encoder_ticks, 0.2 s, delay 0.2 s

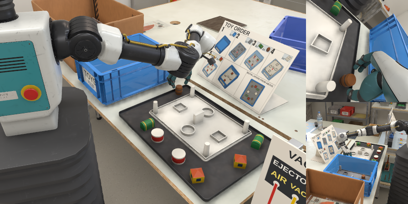R joints 9 67 64 101 -99 -121, 311 -577 62, 17 2 -99, -12 99 0, 49, tips 15 15 124, 24 79 126, 7 79 125, -10 40 66, -21 40 59. Torso joints 452. Base. Camera -743 -204 746, 79 -18 -58, -23 -97 -1
2153,2805,2771,3201,916,666,49,15,15,124,24,79,126,7,79,125,-10,40,66,-21,40,59,452,0,0,2048

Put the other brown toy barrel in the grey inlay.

2182,2758,2724,3143,914,635,50,15,14,124,24,79,126,7,79,125,-10,40,66,-22,40,58,452,0,0,2048
